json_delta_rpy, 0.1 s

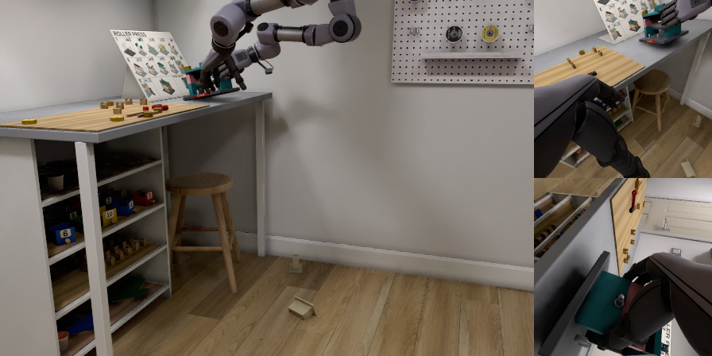R 446 -193 887, 84 -9 -53, 11 99 1, 64, tips 19 0 125, 24 85 125, 5 73 125, -13 76 121, -38 94 107. L 158 199 890, -12 -40 -91, -98 21 3, 96, tips 15 12 123, 26 -105 124, 5 -106 125, -16 -106 122, -40 -102 103. Base. Camera -693 1508 998, 47 -85 -24, -88 -48 -1

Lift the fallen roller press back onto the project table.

{"right": {"position": {"x": -1.6, "y": -0.9, "z": -3.0}, "rotation": {"roll": -0.1, "pitch": -1.4, "yaw": 0.0}, "grip": 0.51}}
